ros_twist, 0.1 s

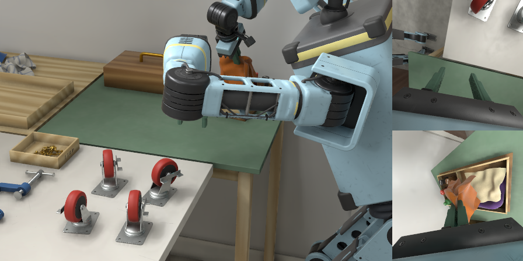R 444 -268 1024, -7 -55 -83, 11 82 -55, 3. L 434 146 988, 0 0 -100, 99 11 0, 58. Base. Camera -161 1634 1748, 33 -84 -44, -93 -37 1

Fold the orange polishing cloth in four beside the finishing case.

right_twist: {linear: {x: -0.011, y: -0.125, z: -0.038}, angular: {x: -0.46, y: 0.06, z: 0.01}}
right_gripper: {position: 0.000}
left_twist: {linear: {x: 0.000, y: 0.000, z: 0.000}, angular: {x: 0.00, y: 0.00, z: 0.00}}
left_gripper: {position: 0.058}
cmd_vel: {linear: {x: 0.000, y: 0.000}, angular: {z: 0.00}}
